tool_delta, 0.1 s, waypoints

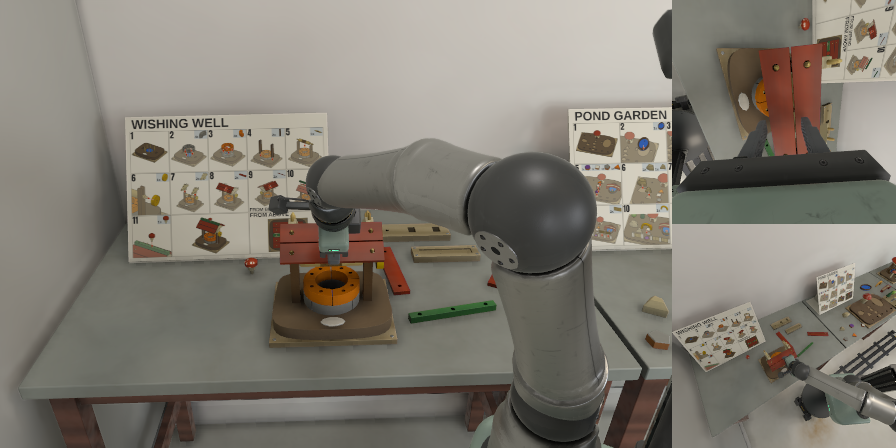R -8 493 821, -1 81 58, -2 -58 81, 49. Camera 1611, 0 48 88, 100 1 0

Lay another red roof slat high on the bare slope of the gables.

R480497486
